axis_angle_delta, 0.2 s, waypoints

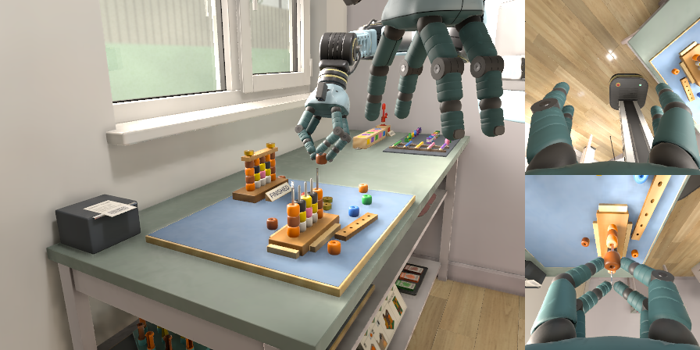R 401 -209 172, 32 33 -89, -72 69 0, 17, tips 19 -17 131, 19 17 131, -19 9 128, -19 -9 128. L 447 185 289, 0 0 -100, 0 -100 0, 112, tips 19 66 131, 19 -66 131, -19 -66 131, -19 66 131. Base. Camera 684 526 337, -21 -94 -26, -97 23 -4

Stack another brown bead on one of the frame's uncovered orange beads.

right position: 1.4 1.5 0.8; rotation: 0.35 -0.13 -0.93 1.3; gripper: 0.3; thumb: 0.0 0.6 -0.2; index: 0.0 -1.0 -0.3; middle: 0.0 0.0 0.0; ring: 0.0 0.0 0.0
left position: 0.0 0.0 0.0; rotation: -0.87 -0.48 0.10 0.1
base: 0.0 0.0 0.0
